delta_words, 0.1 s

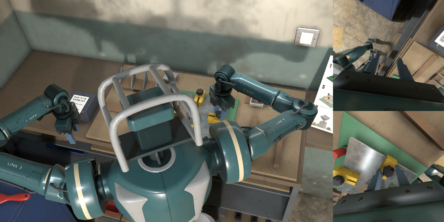R 109 1176 981, -8 100 -4, 47 0 -88, 37. L -435 1059 825, 0 100 0, 5 0 100, 48. Base. Camera 1280, -7 76 65, 100 9 0

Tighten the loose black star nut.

R left 1 up 1 near 1 ccw 26 open 6 L right 0 B500500500
